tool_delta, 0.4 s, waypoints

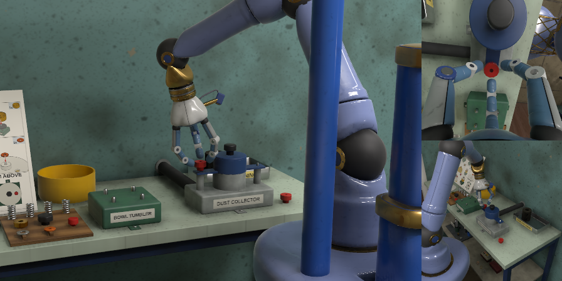R -21 396 1602, 24 96 11, 2 11 -99, 34, tips 0 -25 146, 22 13 147, -21 12 146. Base. Camera 521, 0 22 98, 100 -1 0

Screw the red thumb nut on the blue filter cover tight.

R499500509500500392499t500501500i499499500m501500500 B500500500
